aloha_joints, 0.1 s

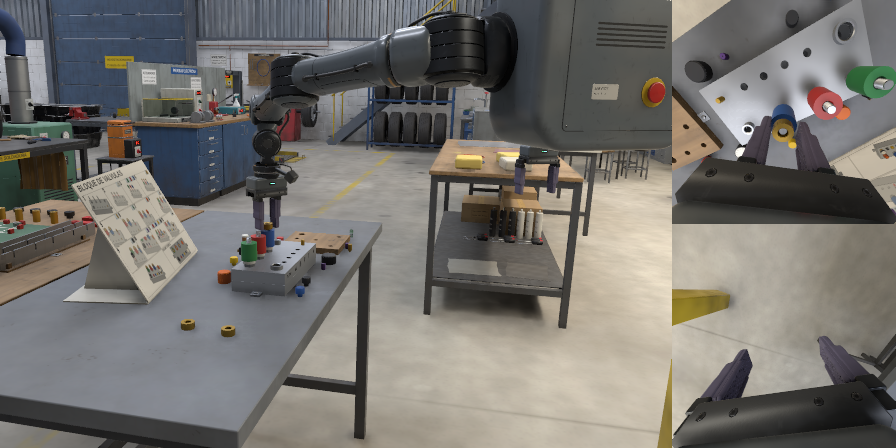R joints 101 43 -116 93 -71 7 139, 518 -289 205, 0 0 -100, 0 100 0, 94. L joints 79 42 -95 48 -76 2 118, 582 460 130, 0 0 -100, -38 92 0, 36. Torso joints 538. Base. Camera -891 730 485, 93 -29 -23, -29 -96 2
[1.378, 0.738, -1.651, 0.830, -1.321, 0.033, 2.066, 0.38, 1.761, 0.755, -2.021, 1.623, -1.246, 0.122, 2.428, 1.00, 0.538, 0.000, 0.000, 0.000]

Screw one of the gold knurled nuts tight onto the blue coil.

[1.379, 0.738, -1.653, 0.830, -1.320, 0.034, 2.057, 0.17, 1.761, 0.755, -2.021, 1.623, -1.246, 0.122, 2.428, 1.00, 0.538, 0.000, 0.000, 0.000]
